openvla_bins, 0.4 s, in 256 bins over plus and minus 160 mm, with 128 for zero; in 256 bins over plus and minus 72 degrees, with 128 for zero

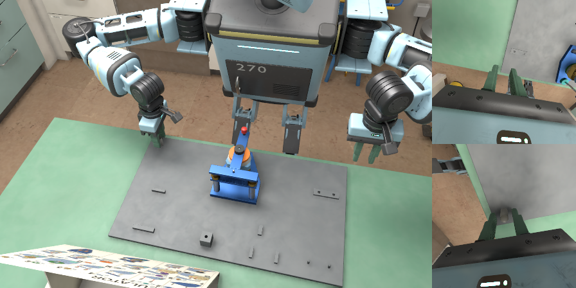R -177 -17 1203, 4 64 77, -24 75 -61, 34. L 361 31 939, 5 65 76, -97 -15 19, 26. Base. Camera 1843, -5 -64 -77

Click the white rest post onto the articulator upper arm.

128 128 128 128 128 128 0 128 128 128 128 128 128 59 128 128 128
